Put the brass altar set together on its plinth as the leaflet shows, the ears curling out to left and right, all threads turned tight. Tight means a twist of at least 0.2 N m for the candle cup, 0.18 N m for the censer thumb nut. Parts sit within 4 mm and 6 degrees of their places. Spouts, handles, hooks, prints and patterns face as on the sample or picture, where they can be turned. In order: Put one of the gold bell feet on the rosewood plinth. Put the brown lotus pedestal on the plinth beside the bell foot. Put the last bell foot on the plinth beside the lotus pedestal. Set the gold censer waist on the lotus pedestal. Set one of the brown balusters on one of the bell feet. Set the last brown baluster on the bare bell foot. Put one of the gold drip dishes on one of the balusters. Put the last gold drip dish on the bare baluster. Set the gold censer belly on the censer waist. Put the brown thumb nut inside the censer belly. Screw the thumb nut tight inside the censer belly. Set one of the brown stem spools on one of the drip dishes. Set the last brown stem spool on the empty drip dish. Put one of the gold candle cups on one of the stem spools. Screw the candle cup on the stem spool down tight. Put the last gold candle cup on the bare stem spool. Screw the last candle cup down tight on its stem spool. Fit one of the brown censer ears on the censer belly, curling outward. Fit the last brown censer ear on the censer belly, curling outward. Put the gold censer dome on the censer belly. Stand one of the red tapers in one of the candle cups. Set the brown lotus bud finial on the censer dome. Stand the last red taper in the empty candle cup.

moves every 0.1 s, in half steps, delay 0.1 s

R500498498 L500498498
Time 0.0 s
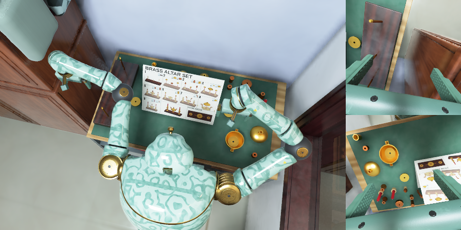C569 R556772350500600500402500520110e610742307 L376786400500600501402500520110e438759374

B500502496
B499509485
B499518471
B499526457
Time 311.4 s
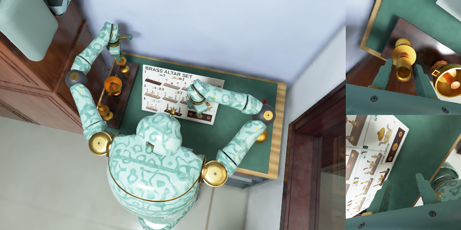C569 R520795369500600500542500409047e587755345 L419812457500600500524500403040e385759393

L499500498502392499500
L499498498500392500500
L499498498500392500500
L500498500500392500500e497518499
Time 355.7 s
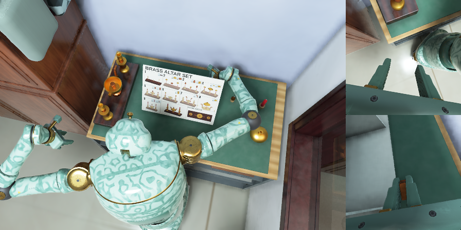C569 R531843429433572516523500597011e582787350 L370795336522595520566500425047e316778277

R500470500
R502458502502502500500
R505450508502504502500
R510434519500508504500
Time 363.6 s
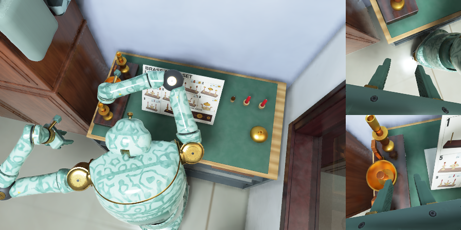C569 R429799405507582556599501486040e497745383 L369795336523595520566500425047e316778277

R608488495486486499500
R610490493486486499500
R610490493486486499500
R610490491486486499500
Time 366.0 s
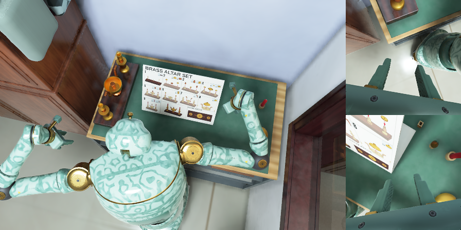C569 R566811374486596523586501551040e586798299 L369795336523595520566500425047e316778277

R591546455502484500500
R591548457502484500500
R589548457504486502500
R589548459504484502500e485502467
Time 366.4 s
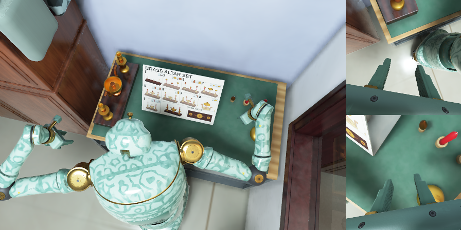C569 R583820366482596523580500560040e583799288 L370795336523595520566500425047e316778277

R587548459504484502500e490502481
R581544463504484502500e495494486
R572540468502486502500e502488498
R554530476502490502500e504490504
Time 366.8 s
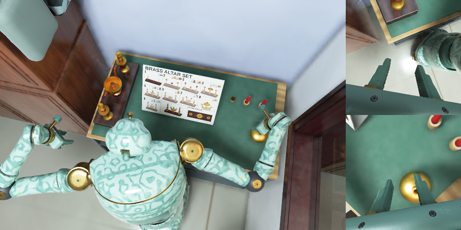C569 R604831357476594525572500570040e581799283 L370795336523595520566500425047e316778277

R535520485502492502500e502496504
R517508493e502498504
R506502498
hold
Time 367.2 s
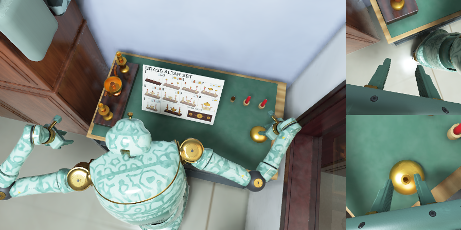C569 R610835354474593524568500573040e581798283 L370795336522595520566500425047e316778277

hold
hold
hold
R500514500
R500532502
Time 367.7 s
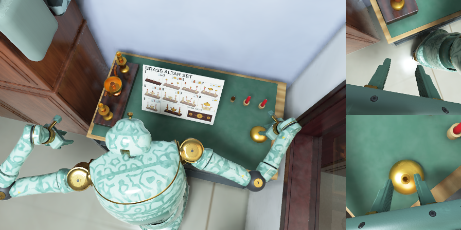C569 R610835354474594524568500573040e581798283 L370795336522595520566500425047e316778277

R502540502
R502540500
R500532500e496522502
R500522500
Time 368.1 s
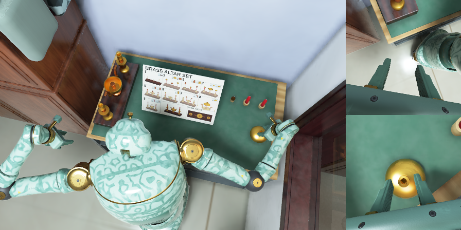C569 R610844354474594524568500573040e580803284 L370795336522595520566500425047e316778277

R500510500
hold
hold
R500500498500500498460
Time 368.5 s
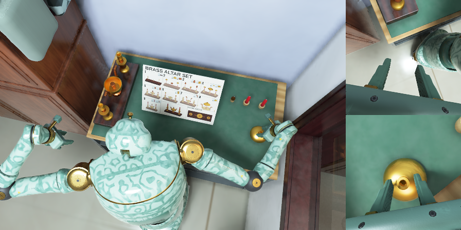C569 R610846354474594524568500573040e580804284 L370795336522595520566500425047e316778277

hold
hold
hold
hold
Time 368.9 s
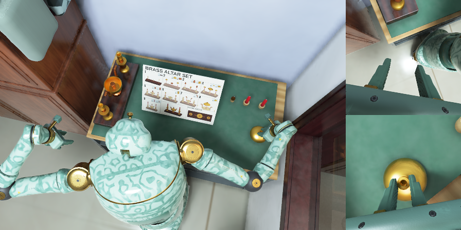C569 R610846354475594524568499573022e580804284 L370795336522595520566500425047e316778277

hold
R500484500
R500466500498500500500
R492444503
R482428505e506474500
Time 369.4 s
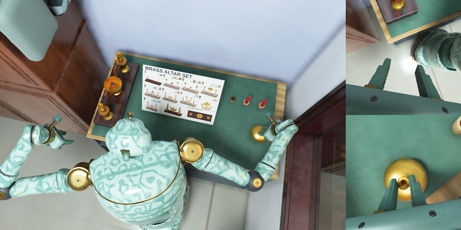C569 R610842354475594523568500573022e580801284 L370795336522595520566500425047e316778277

R465418511502502500500e504478498
R447416518e504478500
R430422524500502502500e504486504
R420430526500502502500e505494508
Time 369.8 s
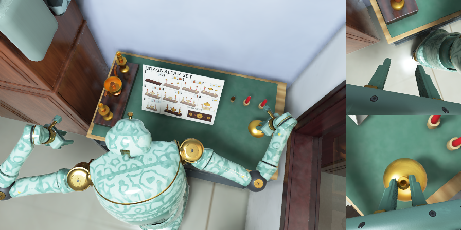C569 R599822358475594524569500572022e582795284 L370795336522595520566500425047e316778277

R416438527500502500500e507500515
R412442529500502500500
R410446531500502502500
R410448531500502502500
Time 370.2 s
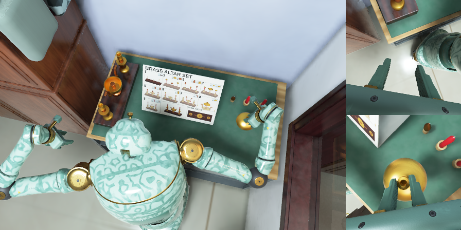C569 R583811363476594524571500571022e583795287 L370795336522595520566500425047e316778277

R408450533e519498559
R406452534500502502500e520498573
R404456534e519494583
R406458533500502500500
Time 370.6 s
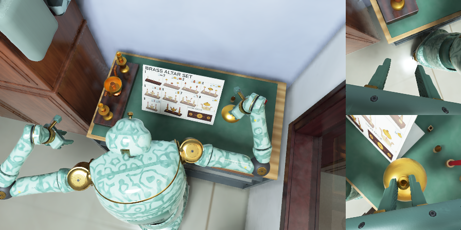C569 R563801370476594524572500570022e587794299 L370795336522595520566500425047e316779278

R404460534
R403462536
R400466534
R400468532500502502500
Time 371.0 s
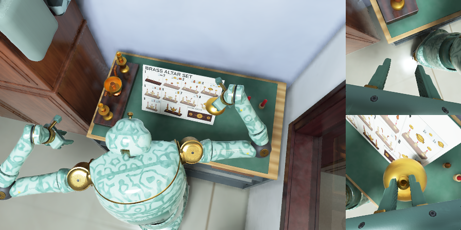C569 R542793377477594524572500569022e590789318 L370795336522595520566500425047e316779278

R400470532
R400472534
R398476534
R396480532500502500500e457440590
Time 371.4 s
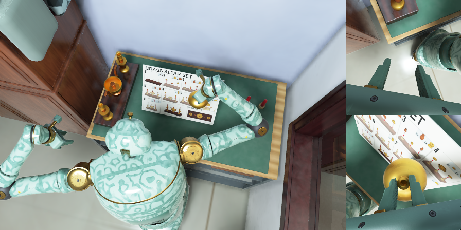C569 R520788384477595523573500568022e586778339 L370795336522595520566500425047e316779278

R396482530e447442588
R396484530502502502500e440450583
R394490532502502502500e434456579
R394490532
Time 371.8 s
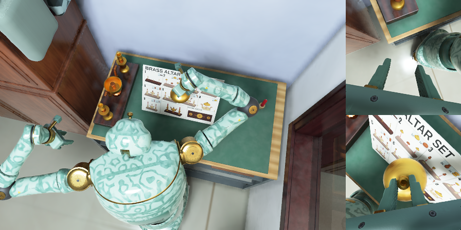C569 R498785391478595524574500567022e575766359 L370795336522595520566500425047e316778277

R394492528500502502500
R394496528500504502500
R394498532502504502500
R394500532
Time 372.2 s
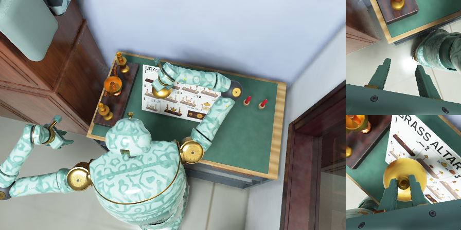C569 R475784397479595524575501566022e557758375 L370795336522595520566500425047e316778277

R394504530502502502500
R396508530502504500500
R396508532502504500500
R396510534502504502500
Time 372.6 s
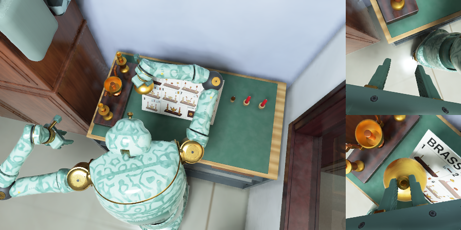C569 R450786404480595524577500564022e531754386 L369795336522595520566500425047e316778277

R397514536502504502500
R399516536502504502500
R401518536502504502500
R403522538502504502500
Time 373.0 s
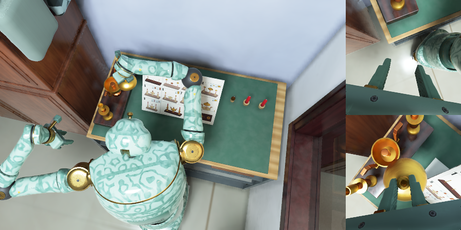C569 R428790412480595525579501561022e509755389 L369795336522595520566500425047e316778277

R409522537504504502500
R422520532504504502500
R444514525
R463508519504502502500
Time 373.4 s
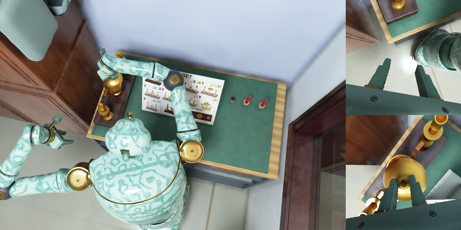C569 R411795418480594526581501559022e491758388 L369795336522595520566500425047e316778277

R483502511
hold
hold
R500498500
hold
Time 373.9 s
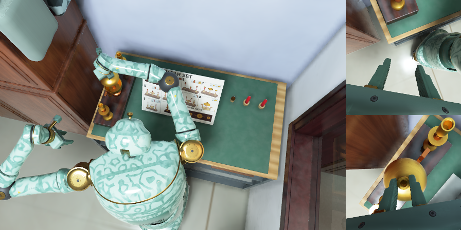C569 R409796420480594528581500559022e489759387 L369795336522595520566500425047e316778277

R500506498
R502512498500500502500
R502514498
R502512500
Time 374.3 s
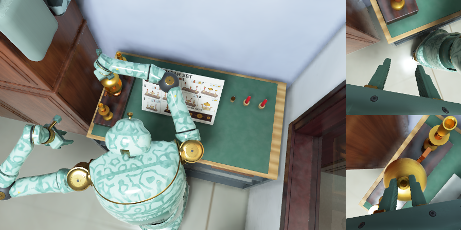C569 R408798420479594528581501559022e490760388 L369795336523595520566500425047e316778277

R502518498
R502524498
R500530498
R500532498
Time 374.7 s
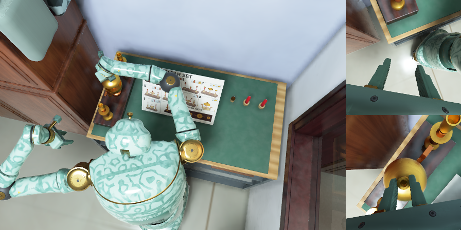C569 R409803420479594528581501559022e490763389 L369795336523595520566500425047e316778277

R500530498
R502524498
R502518498
R502512500
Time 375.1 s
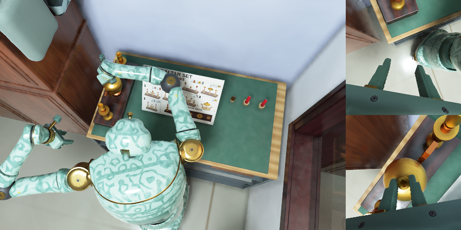C569 R409810419479594528581501559022e491767390 L369795336523595520566500425047e316778277

R500510500
R500508498
R502504498
R502502498
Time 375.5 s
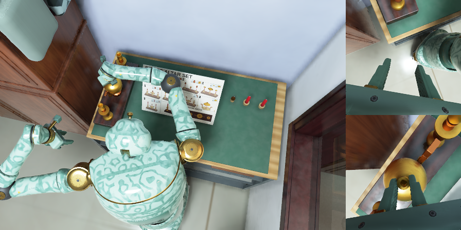C569 R408812420479594528581500559022e491768390 L369795336522595520566500425047e316778277

hold
hold
R500498500500500500500
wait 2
R502498498
R502498498500500500518
hold
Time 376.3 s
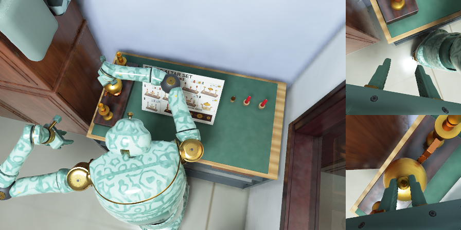C569 R409813420480594528581500559022e491768390 L369795336523595520566500425047e316778277

hold
hold
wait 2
R500486498
R504472498
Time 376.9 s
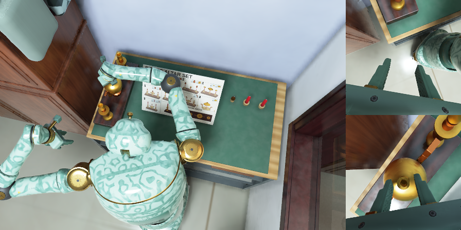C569 R409812420480594528581500559040e491768390 L369795336522595520566500425047e316778277

R523464492498500500500
R547466486
R575470480498500498500
R594474472496500498500
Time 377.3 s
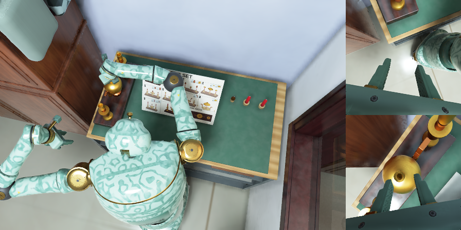C569 R415805418480594527581500559040e500763391 L369795336523595520566500425047e316778277

R604478470496500498500
R606480470496500496500
R606482470
R608484467496500496500
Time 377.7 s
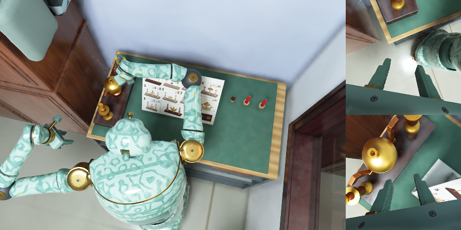C569 R435801412481595525581501559040e517761391 L370795336523595520566500425047e316778277

R608484469
R608486469496500496500
R608486469
R608488469
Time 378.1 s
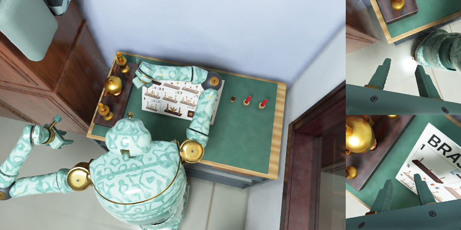C569 R461797405482596523581501559040e544760384 L369795336523595520566500425047e316778277

R608488469498502498500
R608488469
R608490469498502498500
R608492469498502498500
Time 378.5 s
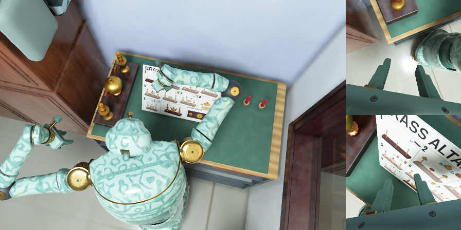C569 R481795400483596523581501558040e559762374 L370795336523595520566500425047e316778277

R608494471498502498500
R608498471500504498500
R608500471
R608502471500504500500
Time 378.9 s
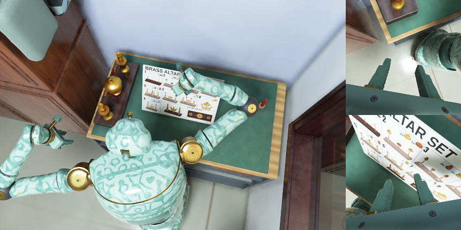C569 R507794393483596523583501556040e580771352 L370795336523595520566500425047e316778277

R608504473
R608508475502504500500
R609512481504504502500
R609516483504504502500
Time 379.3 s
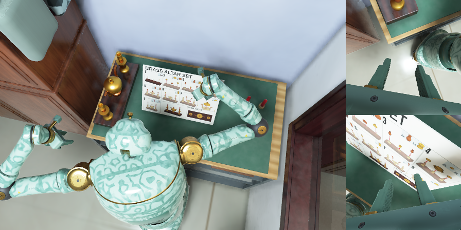C569 R530796388482595525584501554040e588783332 L370795336523595520566500425047e316778277

R609520487504506500500e511546417
R608524491504506500500e500544422
R608528495504504502500e498536430
R608532501506504502500e495528438
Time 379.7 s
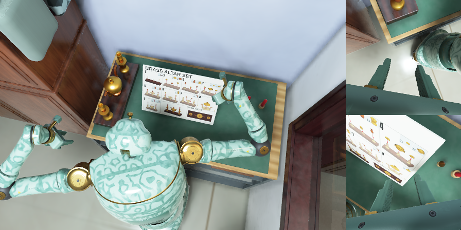C569 R553800385481594529586501552040e589792315 L369795336523595520566500425047e316778277

R607536506506506502500e494522448
R605538510506506504500e493520462
R605540512508504503500
R605542514508506501500
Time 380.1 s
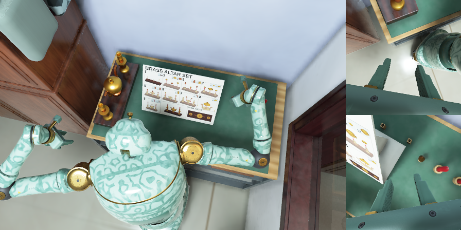C569 R576808387479592534587502549040e588797306 L369795336523595520566500425047e316778277

R602544518508506501500e498508496
R600546520508506503500e498512506
R600548522510506503500e499512512
R598548522510506501500e501504518
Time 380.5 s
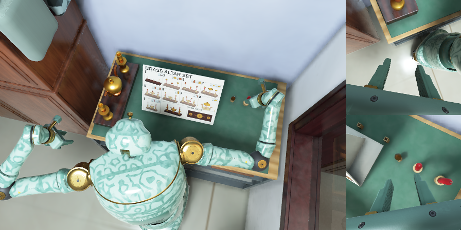C569 R595816390478589540589502546040e588798305 L369795336523595520566500425047e316779277

R590548523508506501500e502502528
R578544522508506501500e502502530
R559532515508506501500e502502524
R541520509e502500520
